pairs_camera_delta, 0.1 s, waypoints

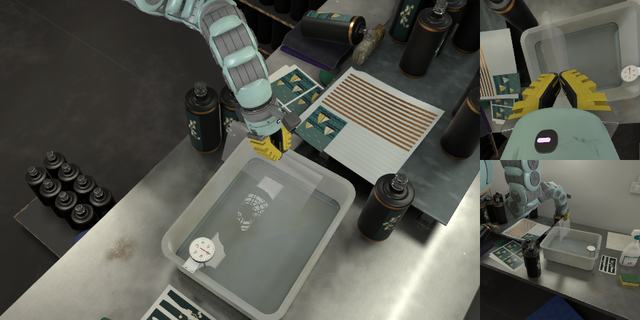R 73 -21 901, 34 71 61, -61 66 -43, 0. Camera 1023, 0 -55 -83

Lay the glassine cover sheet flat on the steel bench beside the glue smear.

position x=-69 y=+36 z=-18 rotation rx=+0.4 ry=+1.5 rz=+3.8 grip=-1
